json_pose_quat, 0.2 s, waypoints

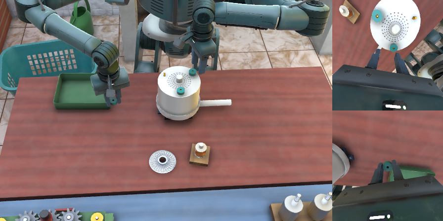R 422 -176 110, -1 0 -100, 47 -88 -1, 25. L 328 93 214, 1 1 -100, -88 -48 -1, 40. Base. Camera 1194 72 1053, -62 -6 -78, -11 99 1
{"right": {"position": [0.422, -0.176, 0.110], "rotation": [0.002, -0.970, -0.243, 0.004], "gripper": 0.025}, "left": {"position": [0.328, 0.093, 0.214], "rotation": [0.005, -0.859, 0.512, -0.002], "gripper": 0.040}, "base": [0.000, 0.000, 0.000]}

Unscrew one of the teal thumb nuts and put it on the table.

{"right": {"position": [0.446, -0.214, 0.070], "rotation": [0.002, -0.986, -0.166, 0.002], "gripper": 0.016}, "left": {"position": [0.319, 0.076, 0.214], "rotation": [0.003, -0.843, 0.538, -0.002]}}
